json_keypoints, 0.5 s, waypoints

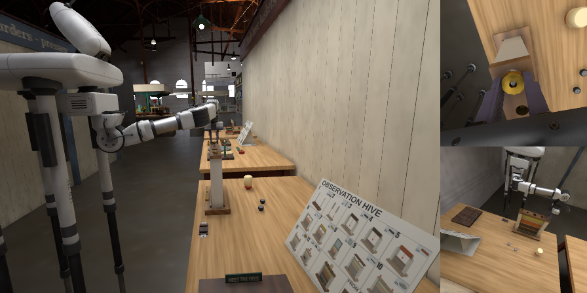R 651 446 328, 1 1 -100, 100 0 1, 27. Base. Camera 635 -913 560, 4 98 -19, 100 -4 -3
{"arm": {"points": [650.3, 445.0, 447.9, 627.5, 446.1, 327.8, 674.5, 446.0, 328.0]}, "base": [0.0, 0.0, 0.000]}

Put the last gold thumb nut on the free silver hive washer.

{"arm": {"points": [650.5, 445.5, 447.9, 642.7, 452.2, 327.9, 658.6, 440.1, 327.8]}, "base": [0.1, 0.0, 0.000]}
